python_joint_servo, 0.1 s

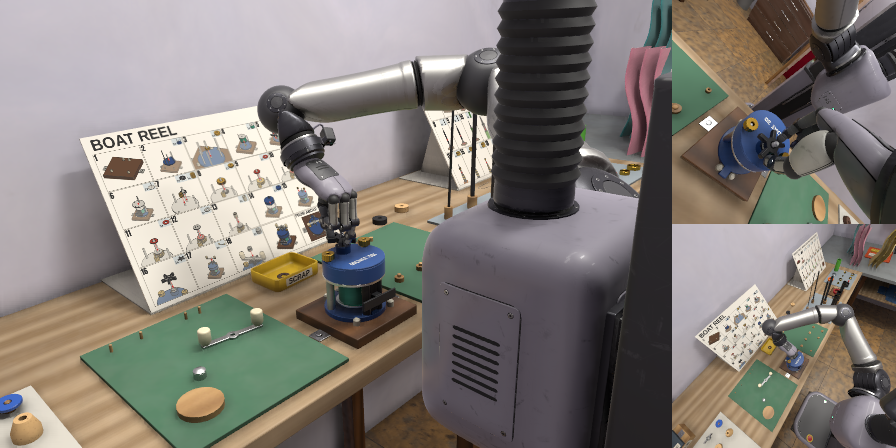R joints 123 35 60 89 -35 -107 -130, 408 -121 122, -1 0 -100, -100 5 1, 12, tips 12 22 105, 13 57 105, 5 36 62, -9 34 55. Torso joints 598. Base. Camera -158 409 429, 69 -64 -35, -69 -72 -5
arm.servo_j([2.154, 0.613, 1.043, 1.554, -0.609, -1.870, -2.272])
arm.gripper.move(0.012)
arm.move_thumb(0.012, 0.022, 0.105)
arm.move_index(0.013, 0.057, 0.105)
arm.move_middle(0.005, 0.036, 0.062)
arm.move_ring(-0.009, 0.034, 0.055)
torso.move(0.598)
base.move(0.000, 0.000, 0.000)

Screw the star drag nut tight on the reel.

arm.servo_j([2.225, 0.714, 0.952, 1.599, -0.497, -1.663, -1.952])
arm.move_thumb(0.013, 0.022, 0.105)
